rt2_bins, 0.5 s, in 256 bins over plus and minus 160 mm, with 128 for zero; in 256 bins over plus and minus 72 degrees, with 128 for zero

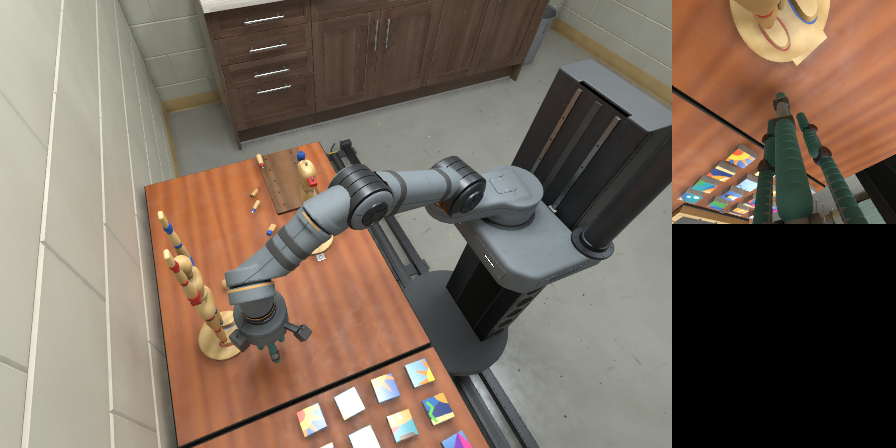R 688 71 51, 1 0 -100, 0 -100 0, 41. Base. Camera 668 411 920, -23 -56 -79, -93 37 0

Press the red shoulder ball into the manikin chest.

0 128 128 103 128 129 128 173 128 128 128
